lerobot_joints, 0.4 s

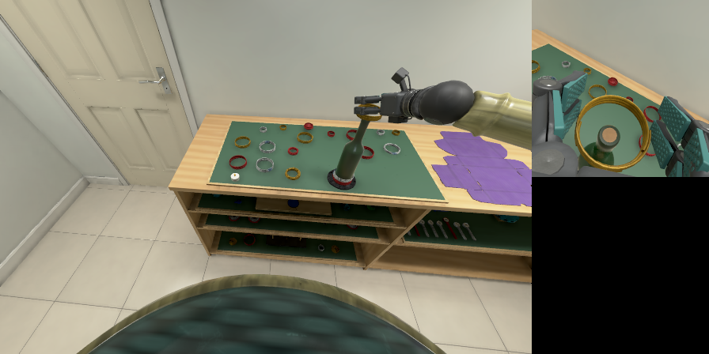R joints 119 71 68 127 51 44 59, 757 -274 365, 84 27 -46, 30 -95 0, 82. Torso joints 662. Base. Camera 129 6 689, 67 6 -74, 8 -100 0
{"j1.pos": 119.0, "j2.pos": 71.1, "j3.pos": 67.9, "j4.pos": 127.1, "j5.pos": 51.1, "j6.pos": 44.0, "j7.pos": 58.8, "grip.pos": 73, "t1.pos": 661.8, "forward.pos": 0.0, "left.pos": 0.0, "turn_left.pos": 0.0}

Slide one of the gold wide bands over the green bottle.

{"j1.pos": 111.6, "j2.pos": 71.5, "j3.pos": 67.7, "j4.pos": 127.9, "j5.pos": 40.6, "j6.pos": 41.8, "j7.pos": 64.6, "grip.pos": 73, "t1.pos": 661.0, "forward.pos": -0.1, "left.pos": 0.0, "turn_left.pos": 0.0}
